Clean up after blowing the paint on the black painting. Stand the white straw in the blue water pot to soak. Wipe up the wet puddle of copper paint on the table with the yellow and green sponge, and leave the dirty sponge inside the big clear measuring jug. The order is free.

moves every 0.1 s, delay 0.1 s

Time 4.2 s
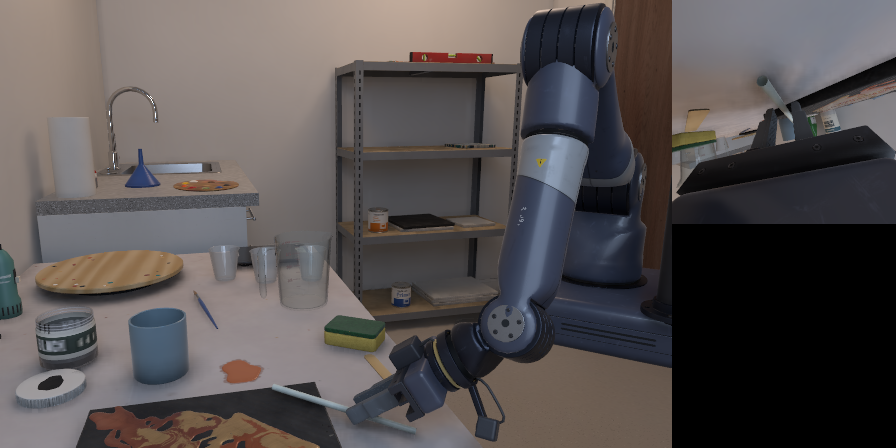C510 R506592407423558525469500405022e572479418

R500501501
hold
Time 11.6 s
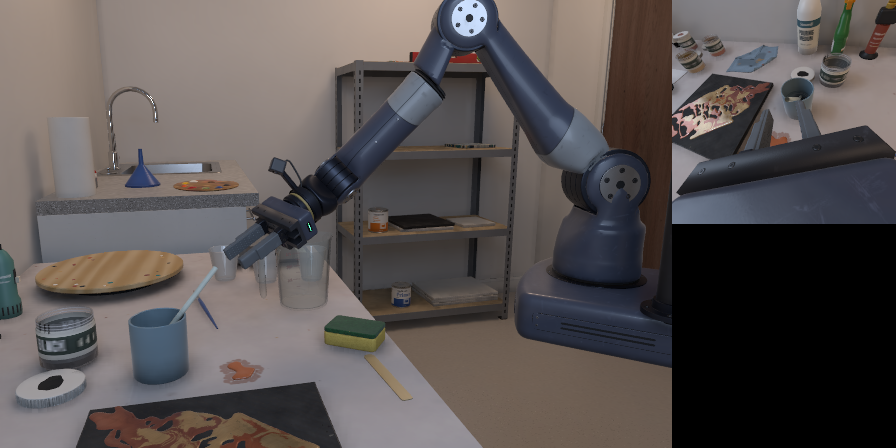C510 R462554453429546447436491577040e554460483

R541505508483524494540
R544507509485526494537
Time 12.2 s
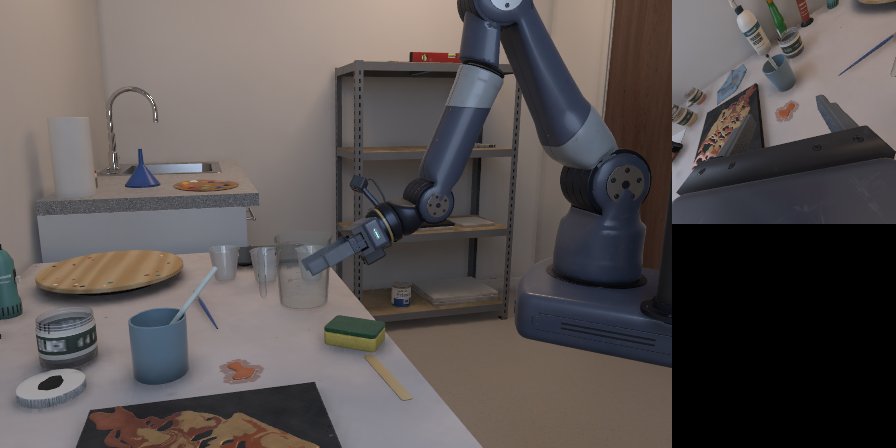C510 R492560459413545481489521597091e564452475

R550522510505524492500
R545522509508521492500
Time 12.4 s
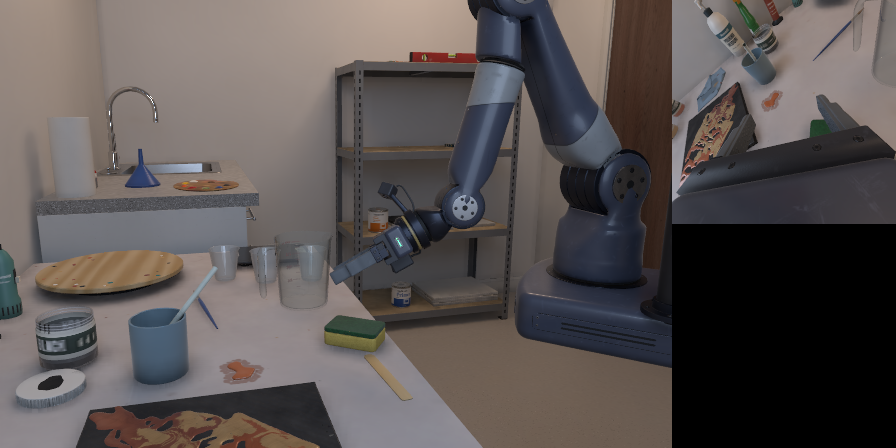C510 R503564461414551499509518598091e567451468

R538522508509518492500
R530523507508515493500
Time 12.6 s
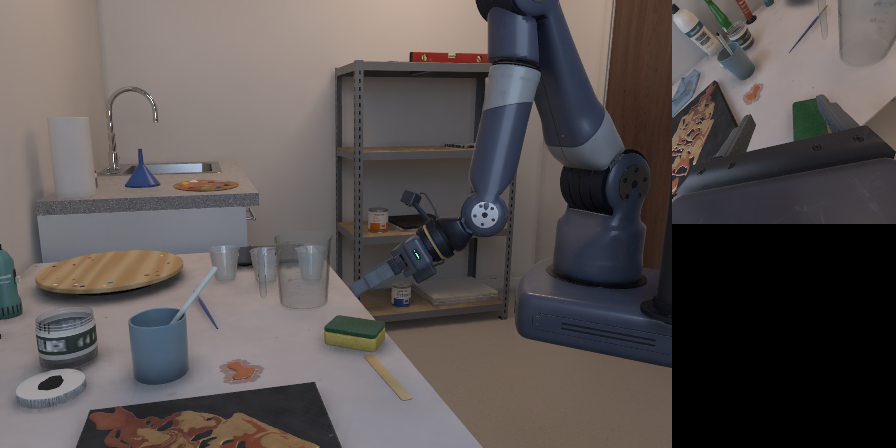C510 R510568463417554511521513597091e568452460

R517522506506510494500
R507519504504506495500
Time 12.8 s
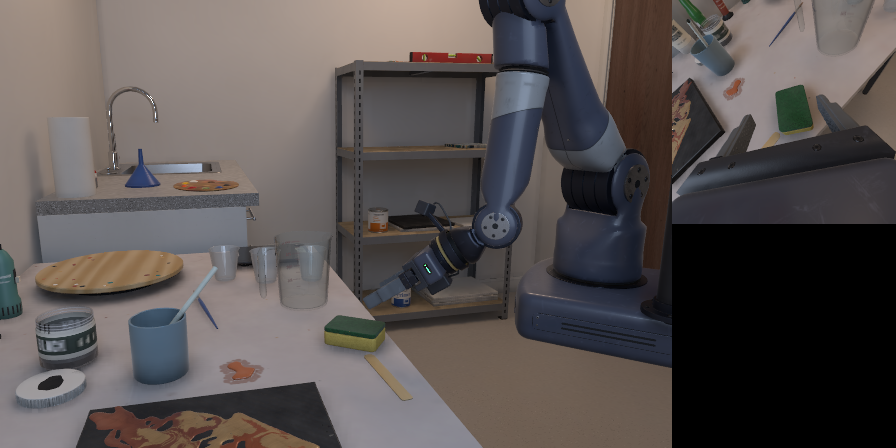C510 R518574465423558526535504594091e568455453

R502511503
hold
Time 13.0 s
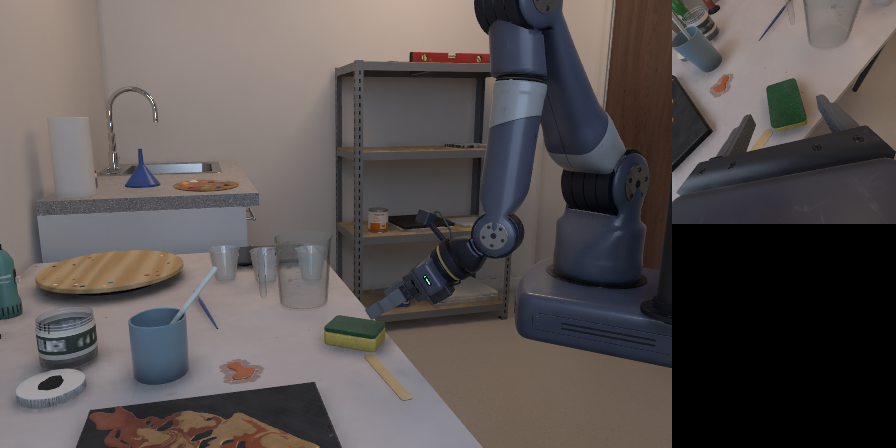C510 R519578466426560530538500592091e566458450

hold
hold
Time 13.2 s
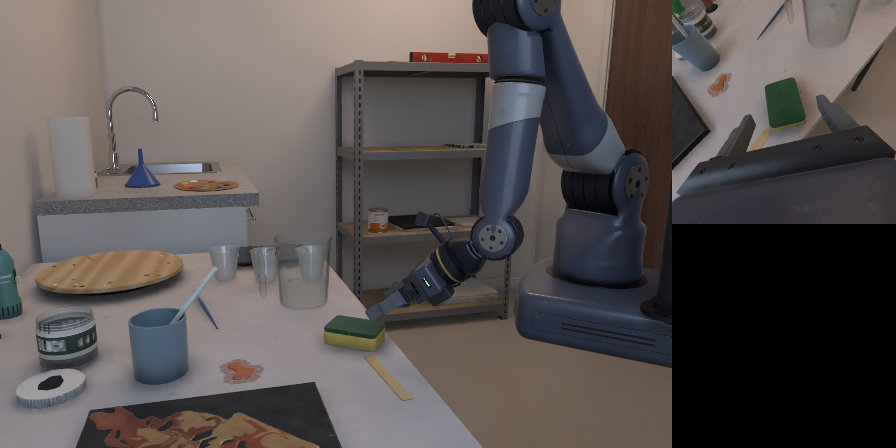C510 R519578466426560530538500592091e565458449

hold
hold
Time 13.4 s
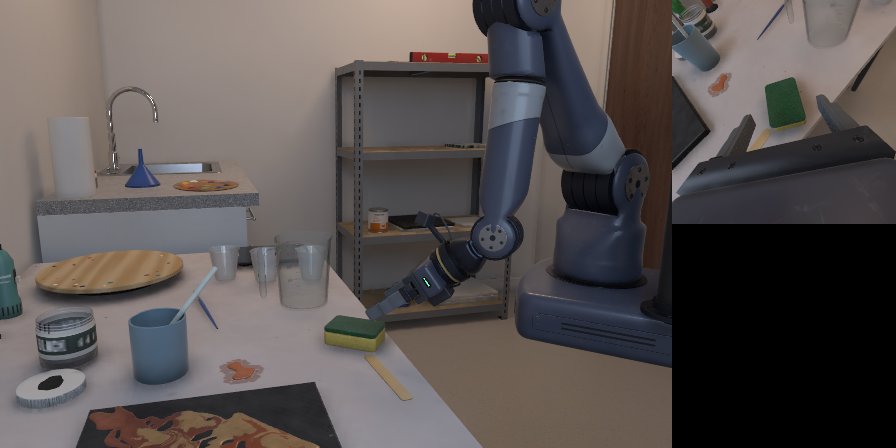C510 R519578466426560530538500592091e565458449

R499500500
hold
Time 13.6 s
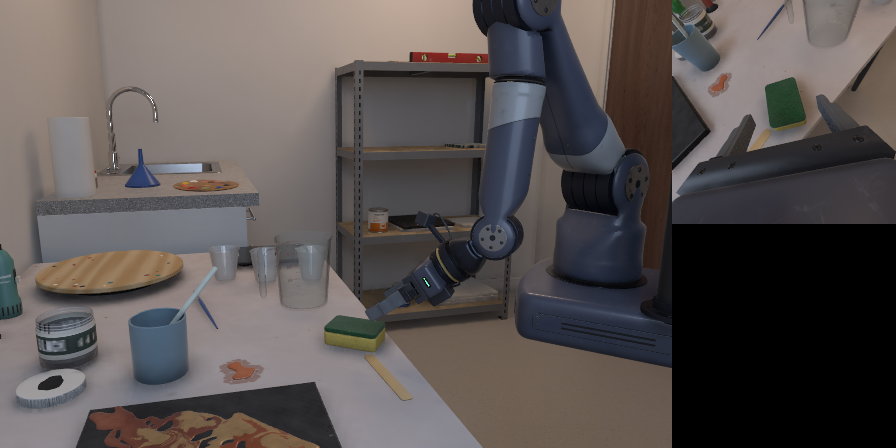C510 R519578466426560530538500592091e565458449

R500500501
R501500501
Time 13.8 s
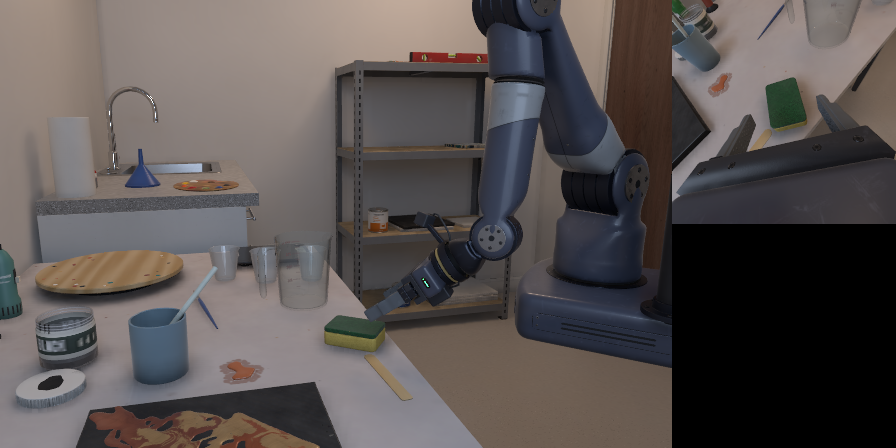C510 R519578466426560530538500592091e565458449

hold
R500501501
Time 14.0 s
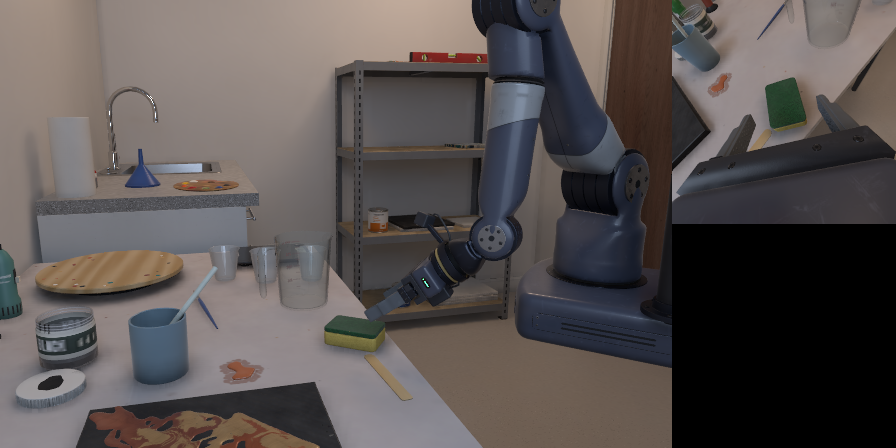C510 R519578466426560530538500592091e565458449

R495509502
R490517503
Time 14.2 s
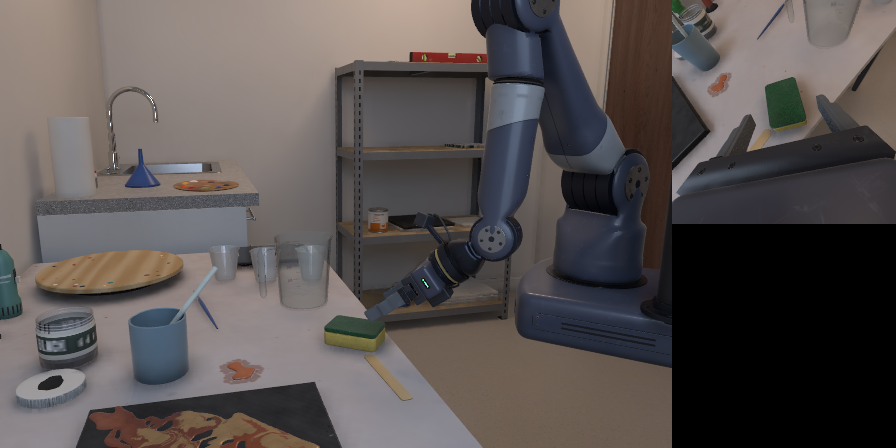C510 R518579466426560530538500592091e565459449

R488519503
R489517504
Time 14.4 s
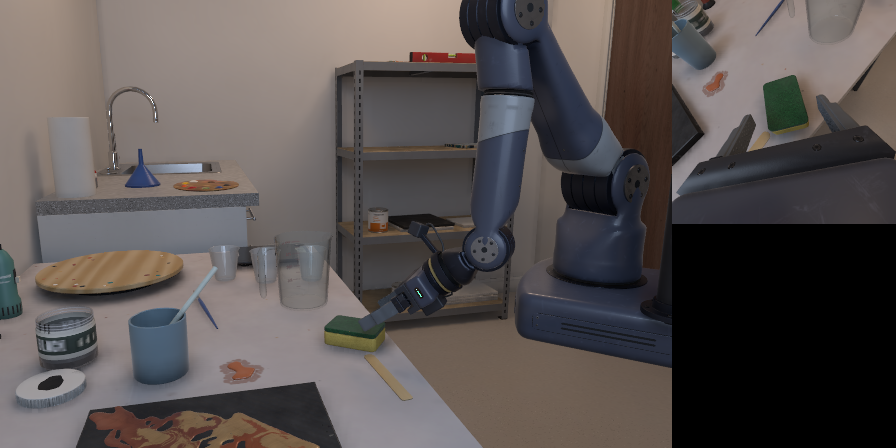C510 R516583467426560531538500592091e560463449

R491515504
R492512504500500500478
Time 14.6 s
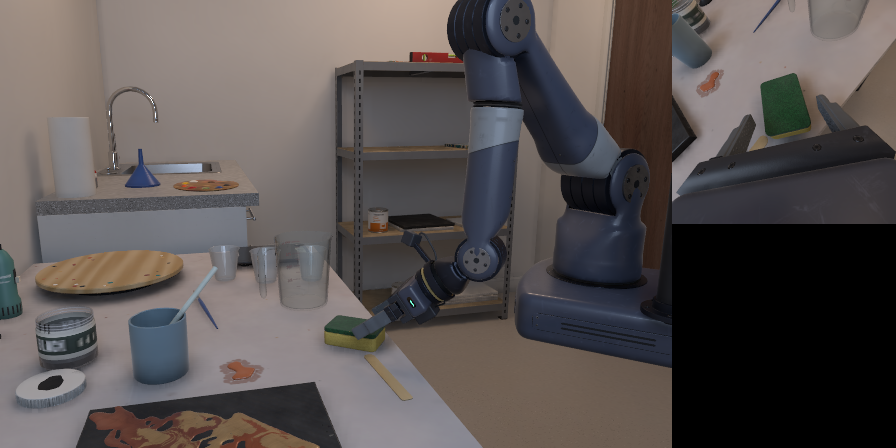C510 R513587467426560530538500592091e556467448

R493509504
R495506502
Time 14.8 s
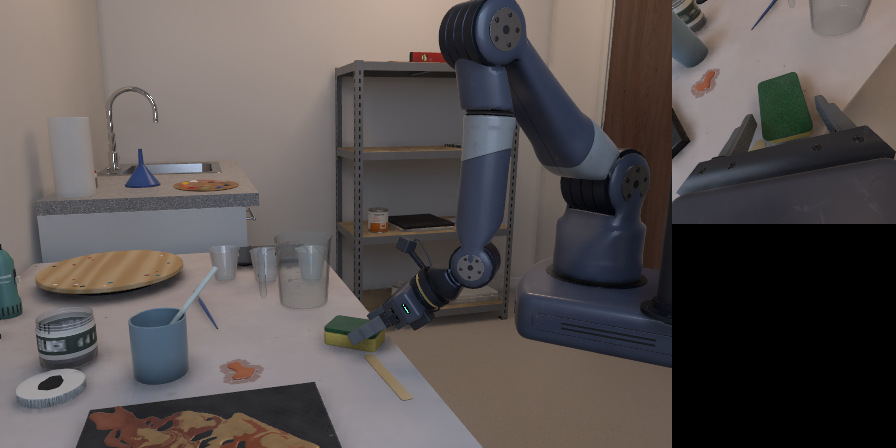C510 R511590468426560531538500592082e553470449

R498503501
hold
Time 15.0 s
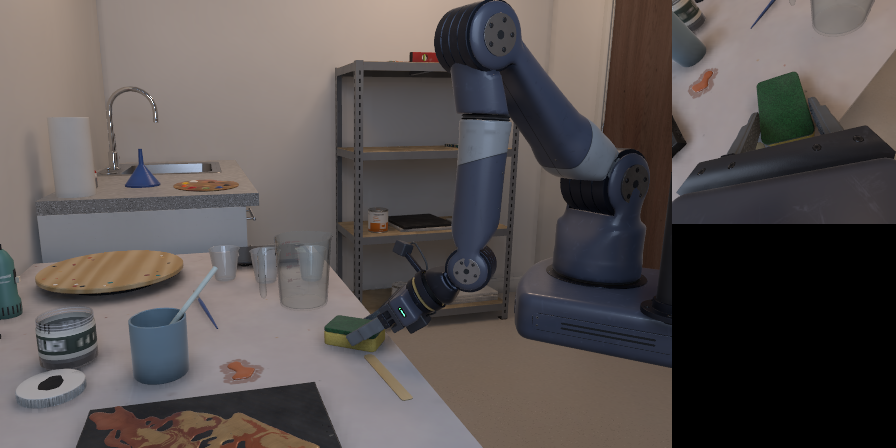C510 R510591468426560531538500592069e552471449

hold
R501499501500500500474
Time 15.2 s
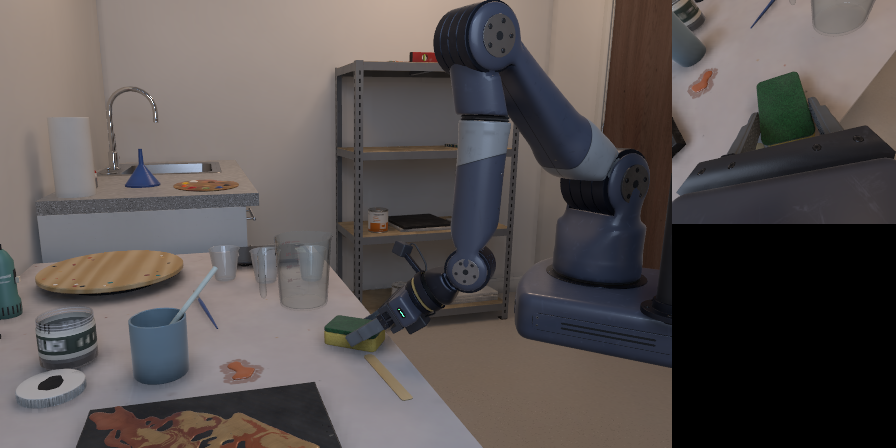C510 R510591468426560531538500592069e552471449

hold
hold
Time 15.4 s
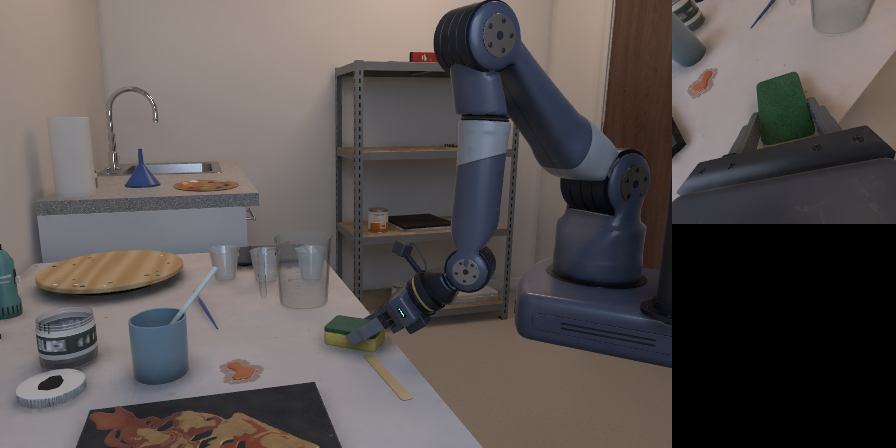C510 R510591469426560531538500592062e552471449

hold
hold
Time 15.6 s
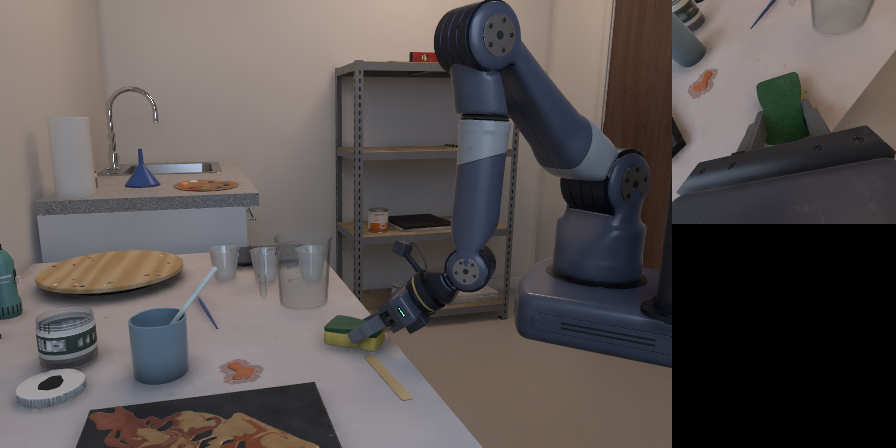C510 R510591469426560531538500592046e552471449

hold
hold
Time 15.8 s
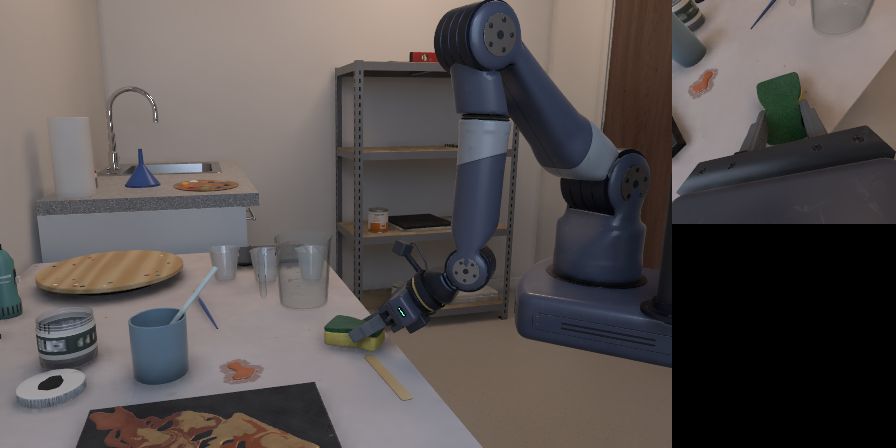C510 R510591469426560531538500592045e552471449

R500500501500500500497
hold
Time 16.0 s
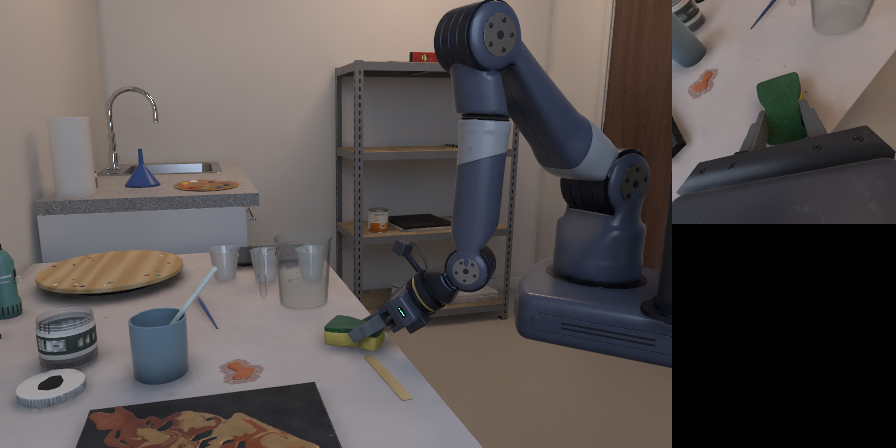C510 R510591469426560531538500592045e552471449

hold
hold
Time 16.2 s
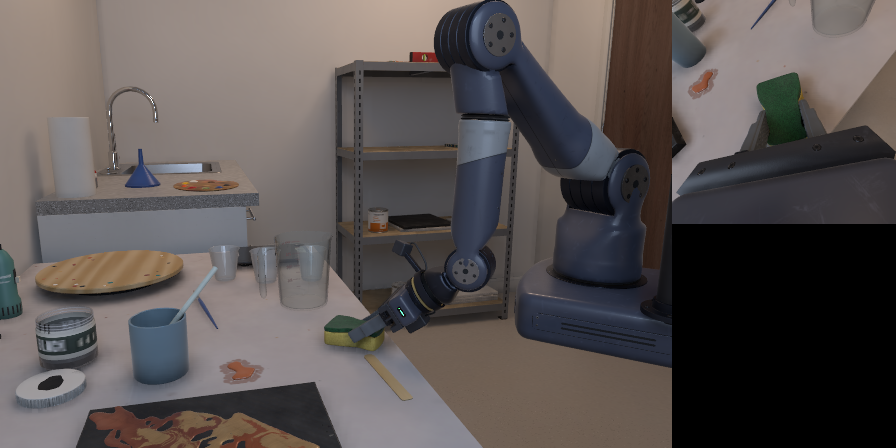C510 R510591469426560531538500592044e552471449

hold
R496488498500498500500
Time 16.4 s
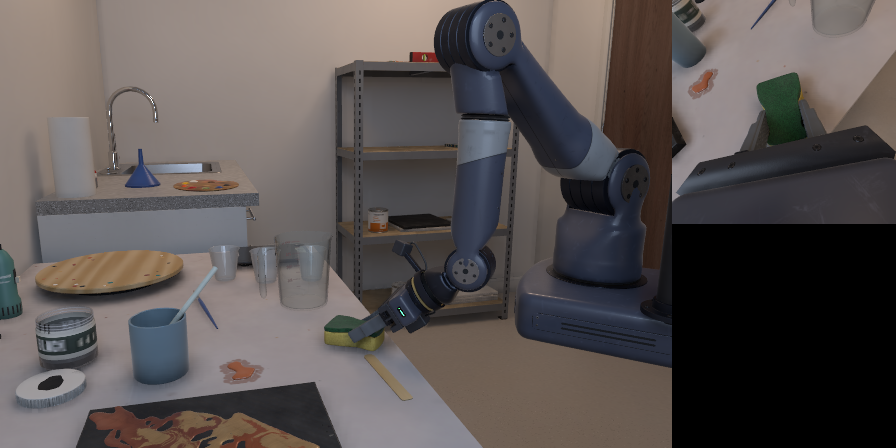C510 R510591469426560531538500592044e552471449

R489475496500496500500
R477469491500491500500
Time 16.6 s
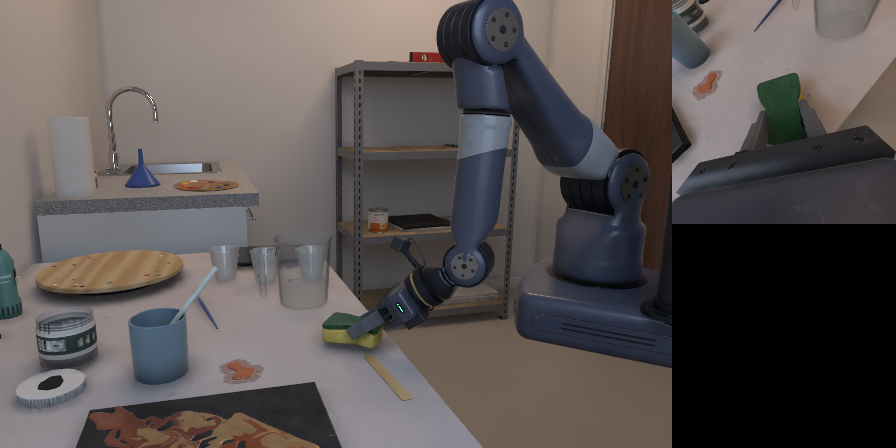C510 R509587468425560529536500593044e553469450

R465472486500487500500
R456478484500485500500
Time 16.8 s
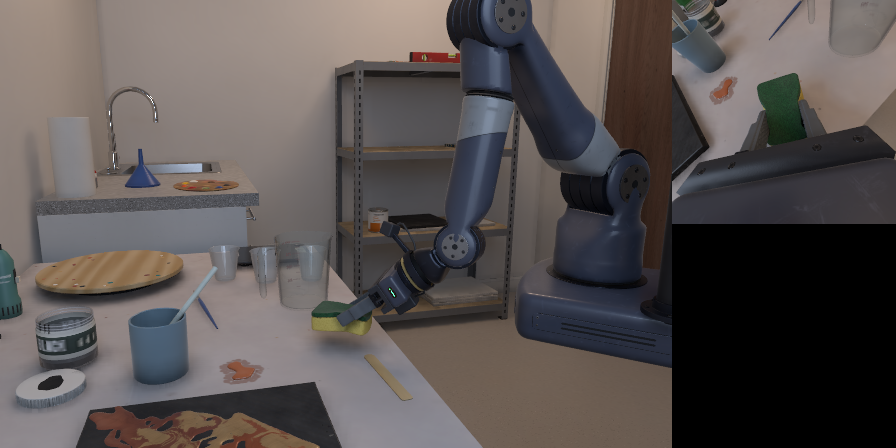C510 R503581465423560523529500596044e557463454

R453485482500484500500
R453494481499485501500
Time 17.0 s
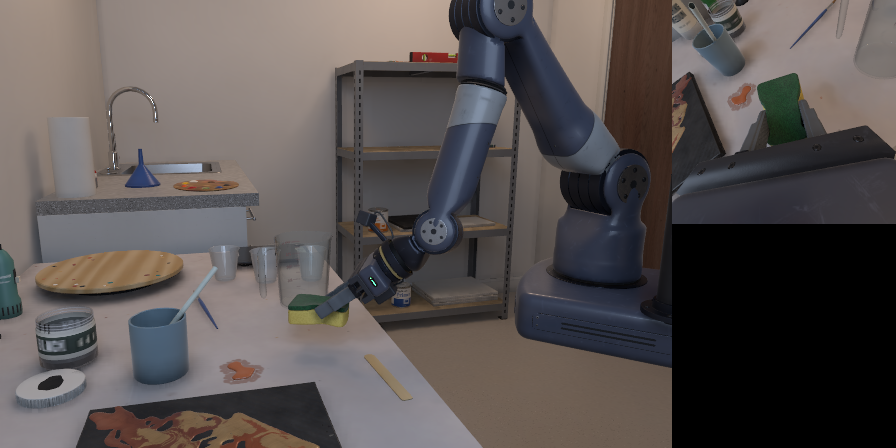C510 R492577462421560514518499598044e559460459

R454503481499485501500
R459510484500486500500
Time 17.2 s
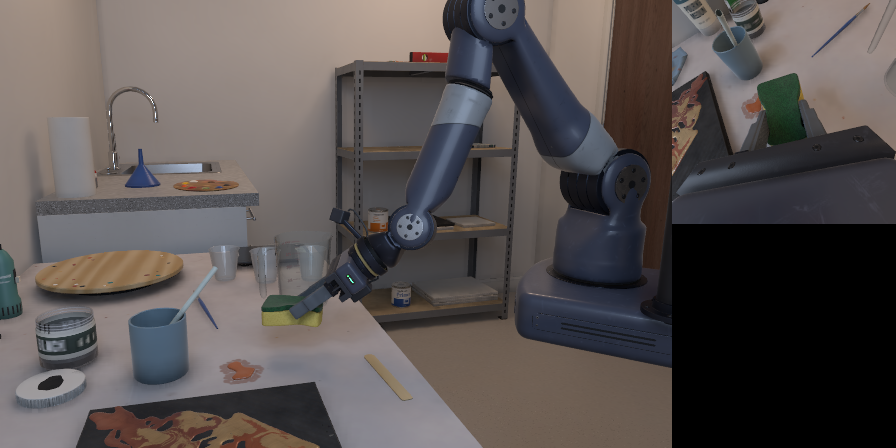C510 R482576457420560505506500600044e557461462

R464515486500487500500
R471518487499489500500
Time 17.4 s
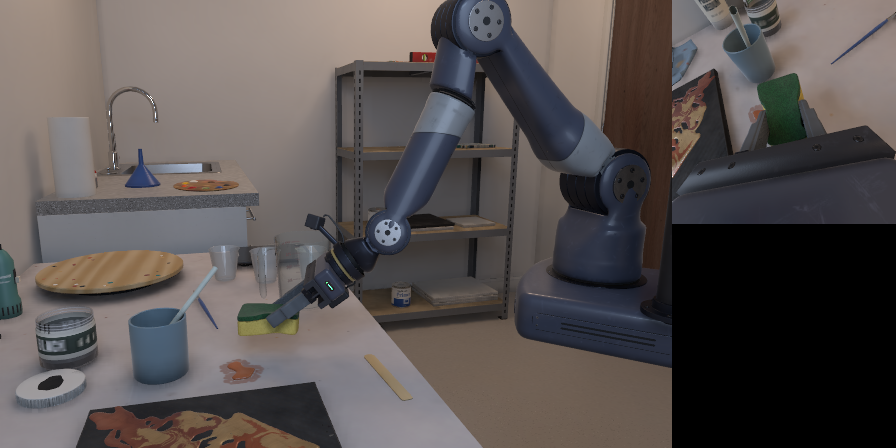C510 R473579454420560497496499600044e552464463

R478520490499491500500
R486520493500493500500
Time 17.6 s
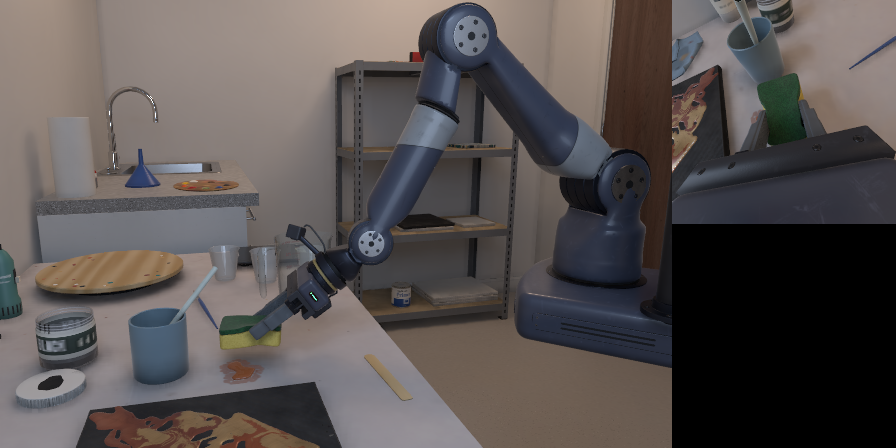C510 R466583451421560491488500599044e548469464

R492518496500496500500
R497515498
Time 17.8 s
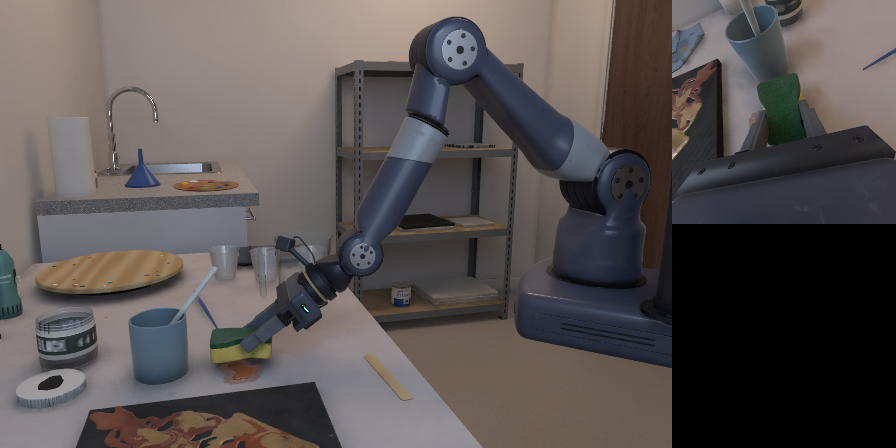C510 R464588450421560487484499599044e544474464

R500512500
R501506500
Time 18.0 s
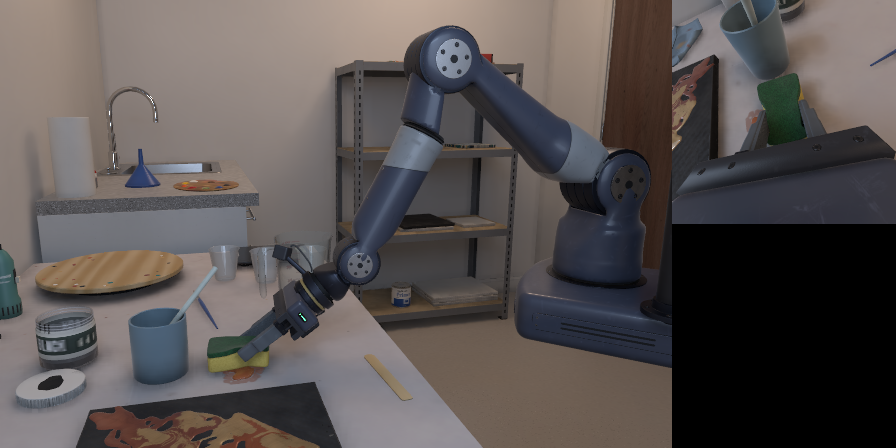C510 R463591449421560487483500599044e542477464

R502503500
hold
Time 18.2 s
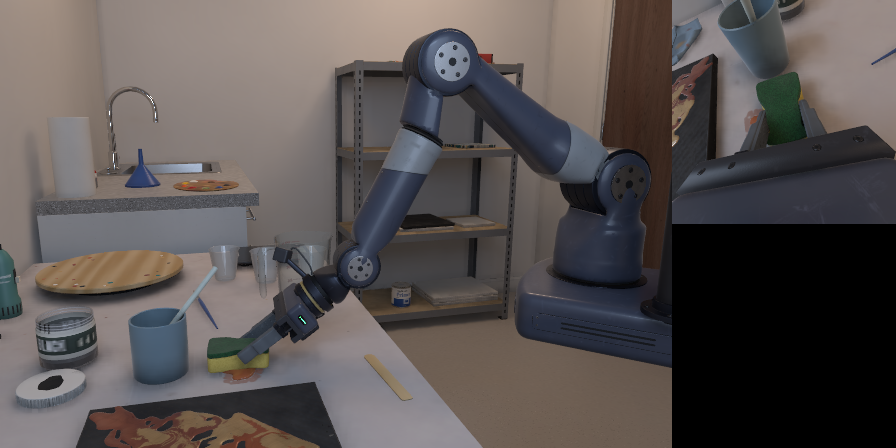C510 R463591449421560487483500599044e542478464

hold
hold
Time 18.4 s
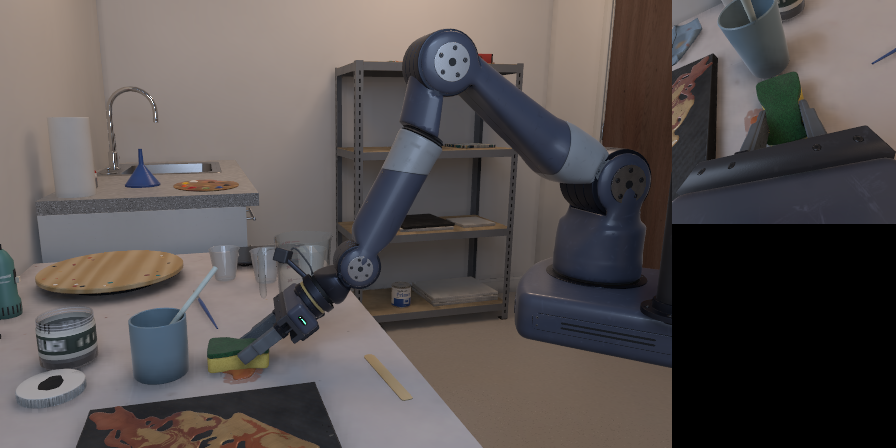C510 R463591449421560487483500599044e541478464

hold
hold
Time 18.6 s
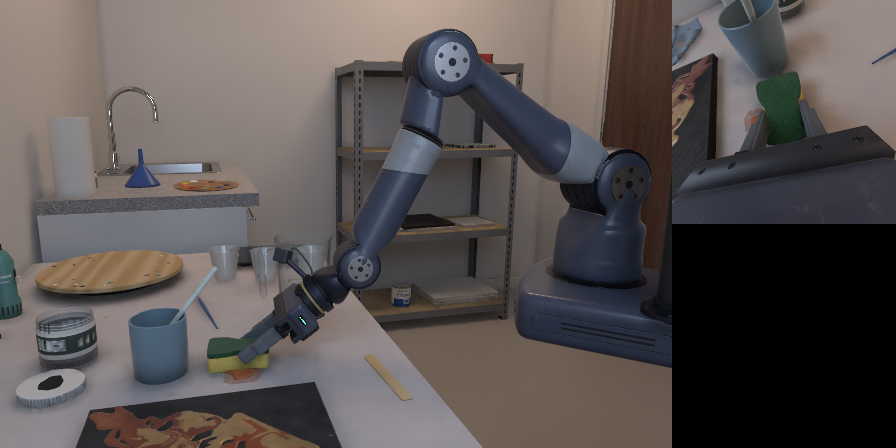C510 R463591449421560487483500599044e541478464

R506502500
R509503499
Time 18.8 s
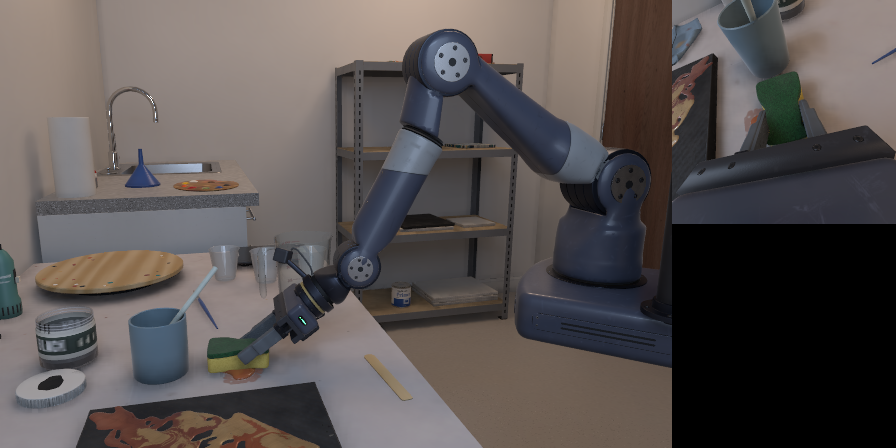C510 R463591449421560487483500599044e541478464

R507503497
R502502496
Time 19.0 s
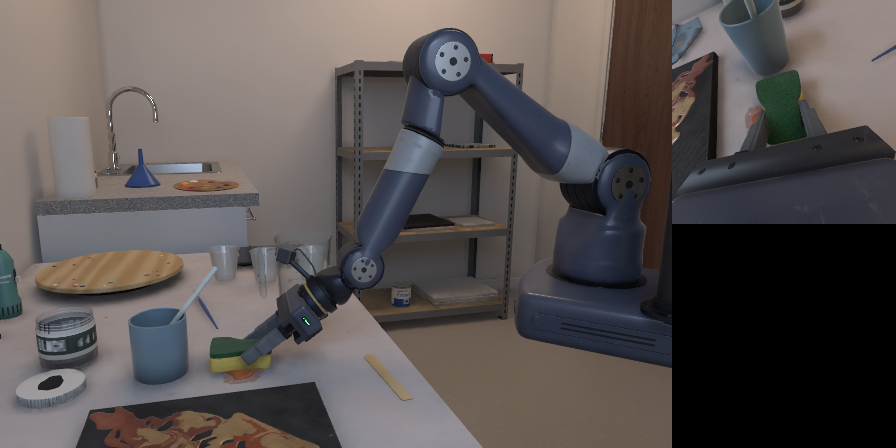C510 R464592449421559487483500599044e542478464

R497502496
R493502497
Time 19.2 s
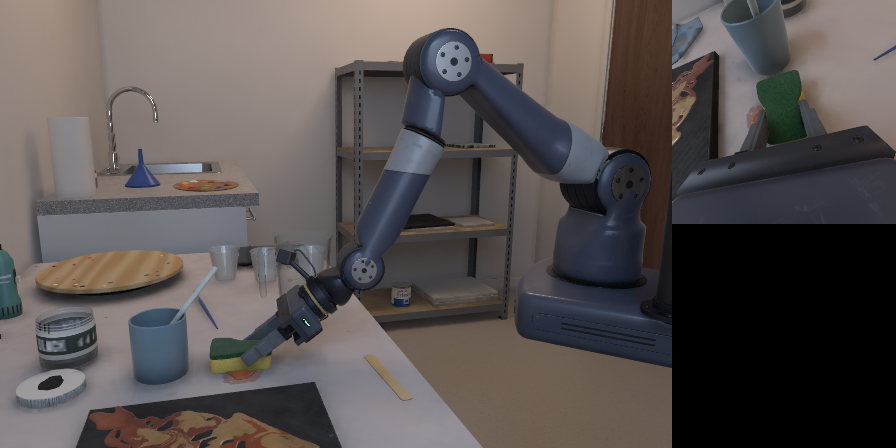C510 R464592448421560487483500599044e542478463

R493502500
R495500502
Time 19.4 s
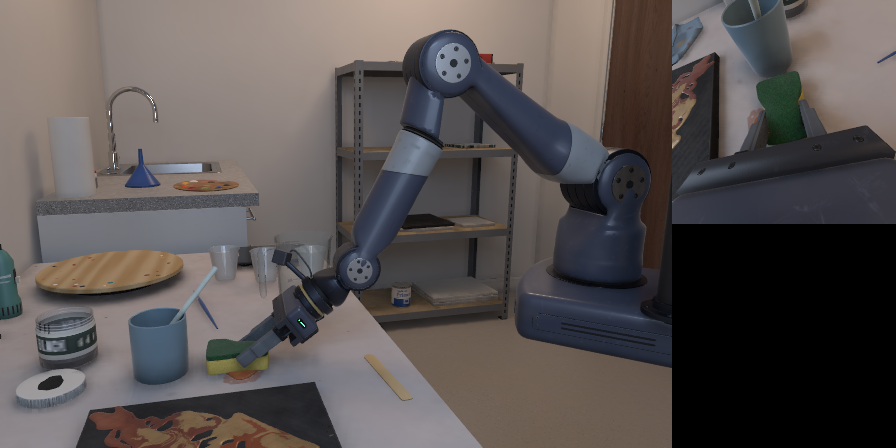C510 R462592448421560487483500599044e541479463

R498493501
R502487496
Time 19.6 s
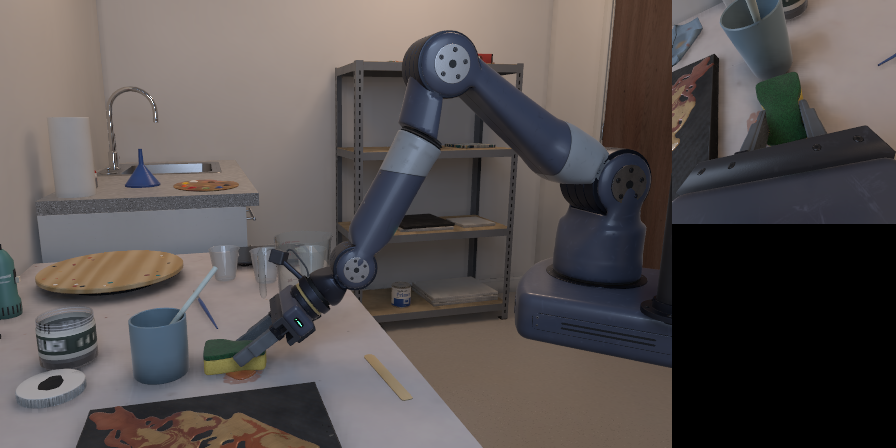C510 R461591448421560487483500599044e541479463

R508486485
R513491475
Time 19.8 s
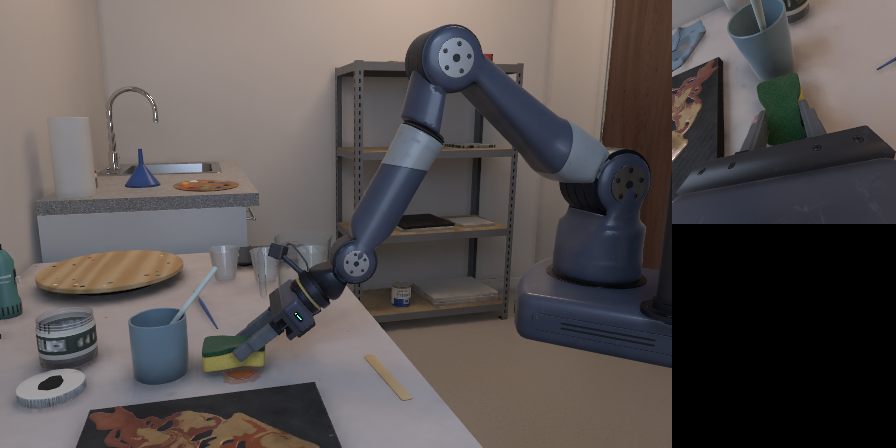C510 R462588446421560487483500599044e543477463

R514500473
R512506477
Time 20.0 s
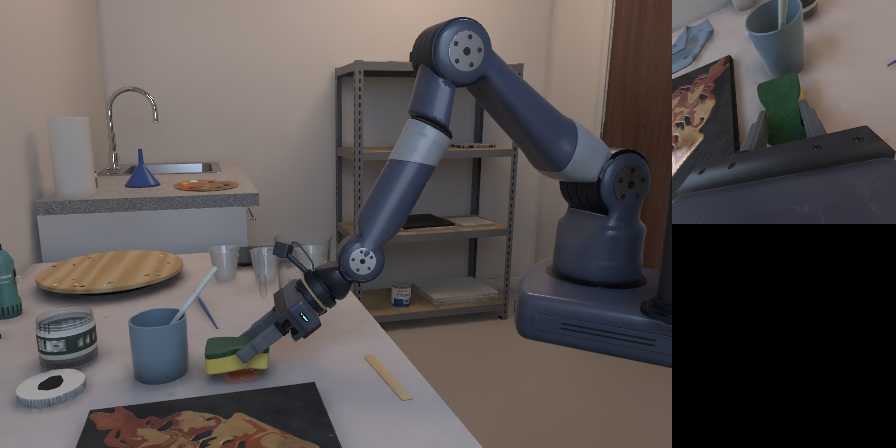C510 R465587440421560487483500599044e545475459

R507511487
R503513496
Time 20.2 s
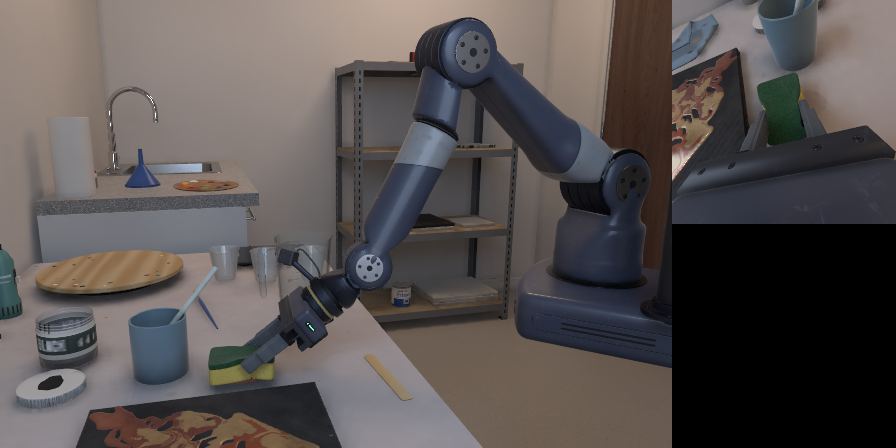C510 R467589436421560487483500599044e546476455

R505509502
R508504505500499500500
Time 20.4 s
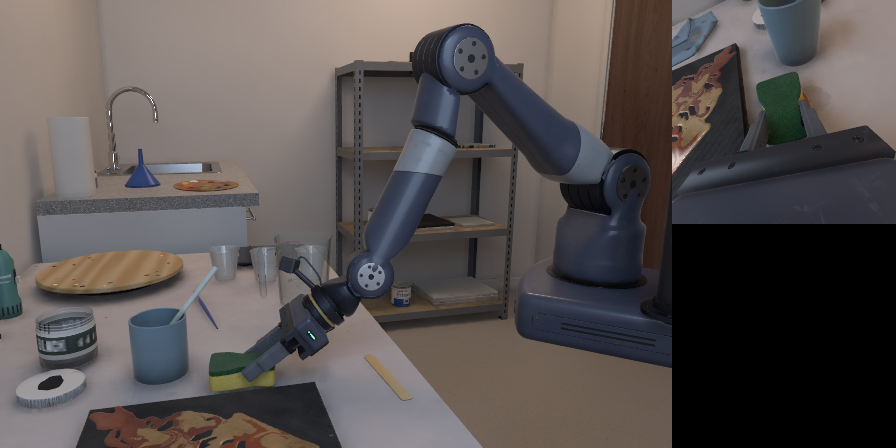C510 R467591435421560487483500599044e545478454

R505503506
R500502506
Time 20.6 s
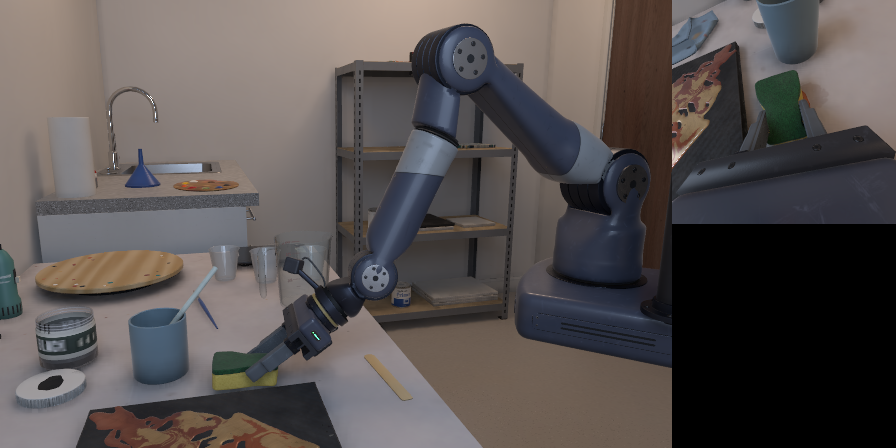C510 R468592436421559486482500598044e544478454

R495502503
R492502501
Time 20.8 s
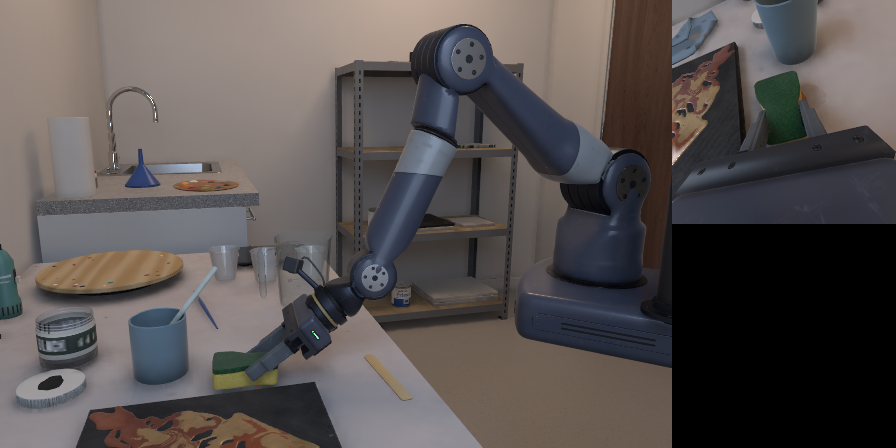C510 R468592437421559486482500598044e544478455

R492502498
R495500497
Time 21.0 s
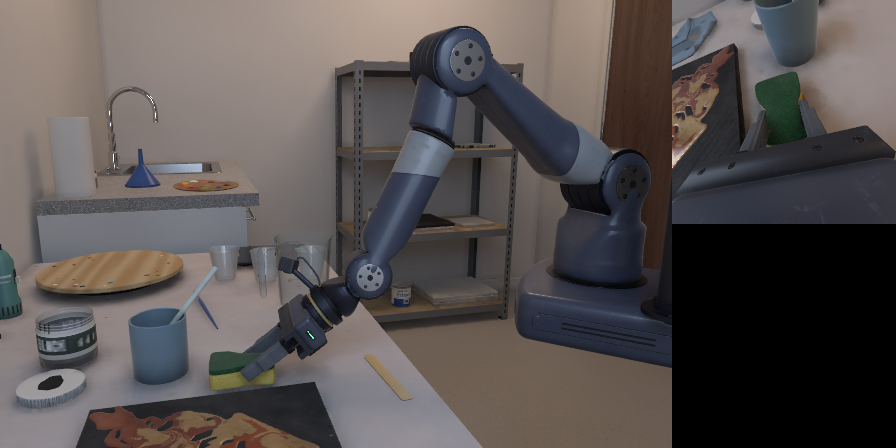C510 R466592437421560486482500598044e544479455

R498492500
R500485505
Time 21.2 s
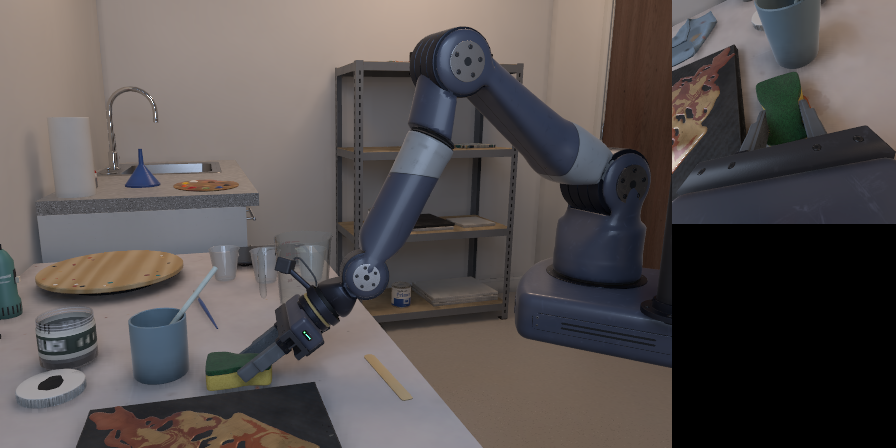C510 R465591436421560486482500598044e544479455

R503488514
R505498520
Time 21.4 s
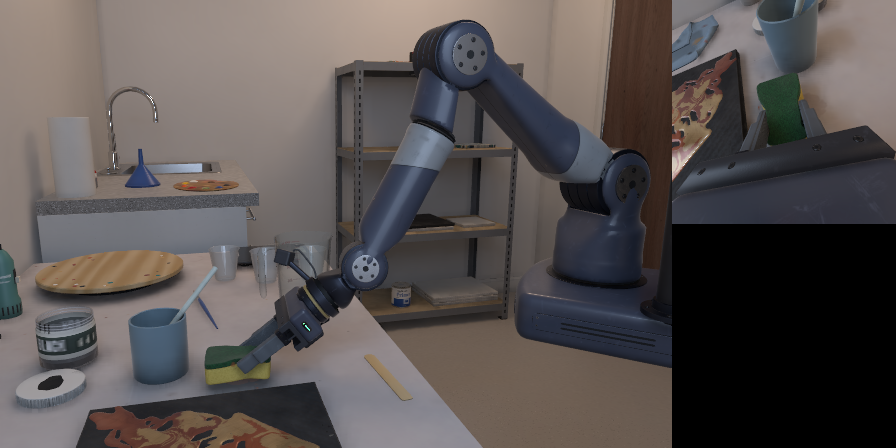C510 R465588437421560486482500598044e545477456

R504509515
R502514506
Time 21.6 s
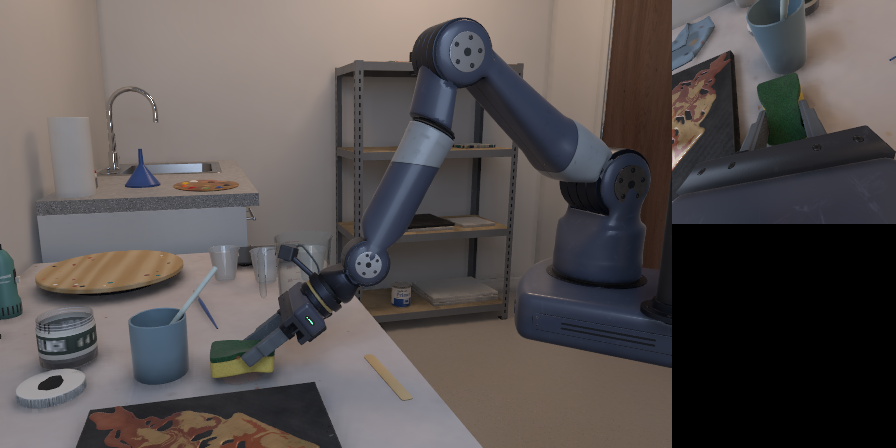C510 R466589442421560486482500598044e545475459

R503510505
R505504507
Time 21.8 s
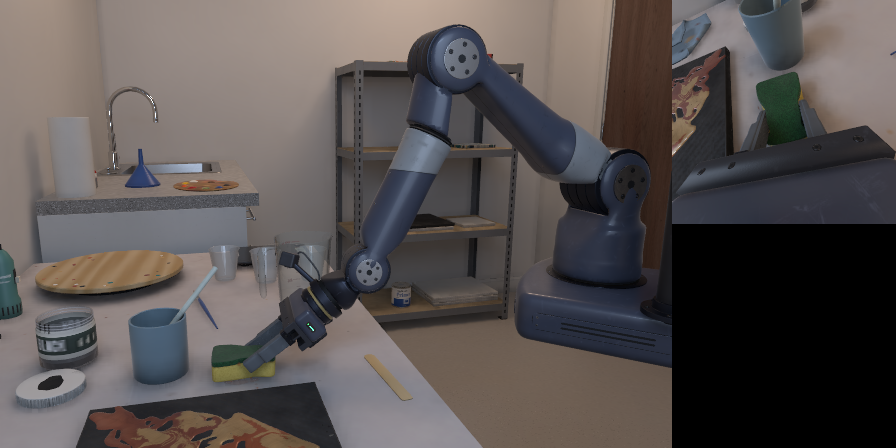C510 R466592443421560486482500598044e543478459

R508503503
R509502496
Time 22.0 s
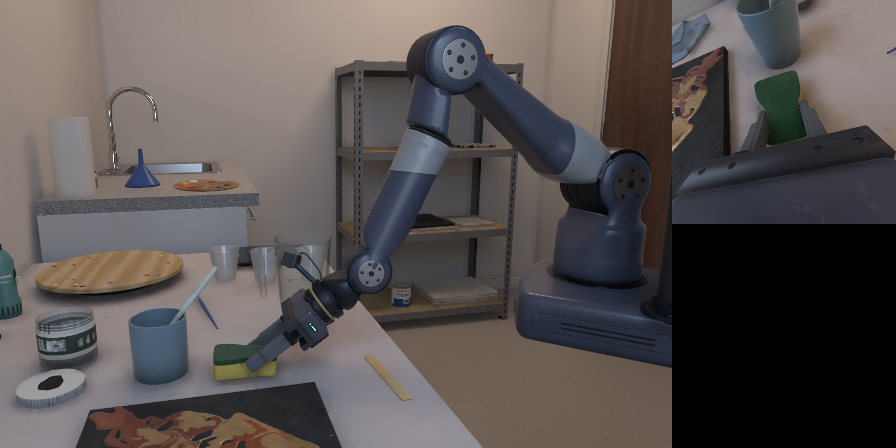C510 R467592444421559486482500598044e543478460

R503502492
R497502491500500499500
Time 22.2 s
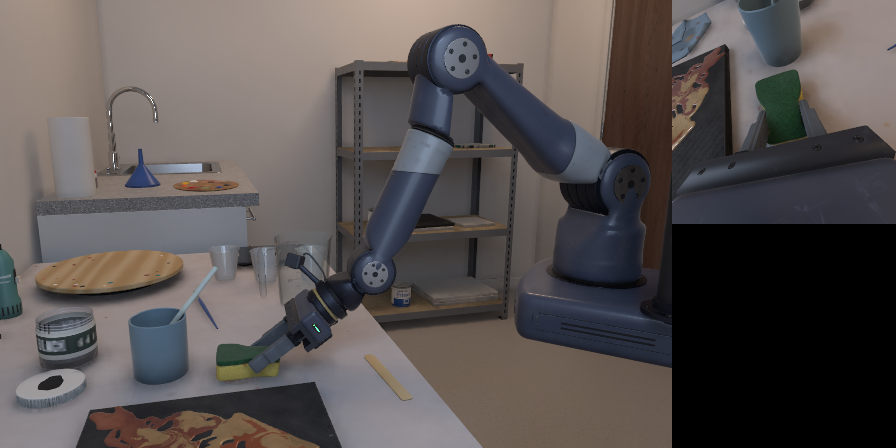C510 R468592442421559486482500598044e543478459

R491501495
R489501500
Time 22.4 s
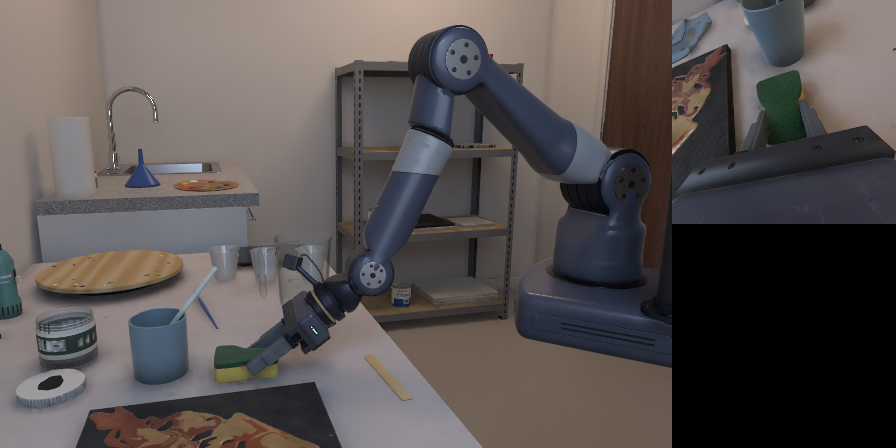C510 R467592441421560486483500598044e543478458

R492502506
R498502510
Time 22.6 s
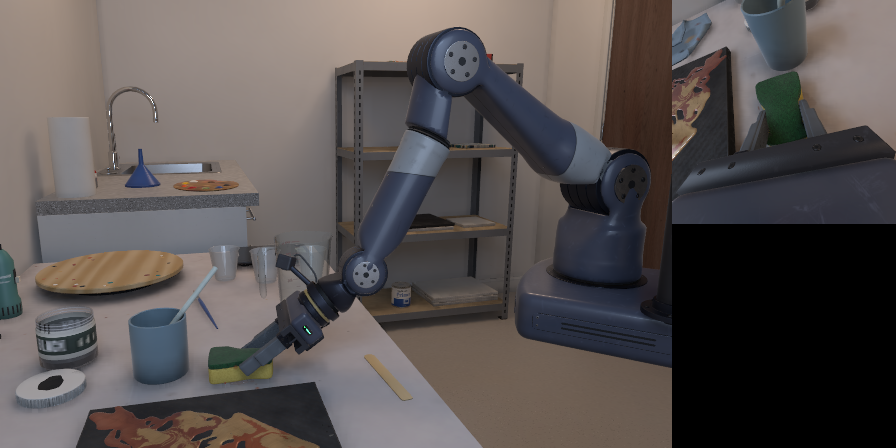C510 R464592441421560486482500598044e543479458

R506501510
R511500508
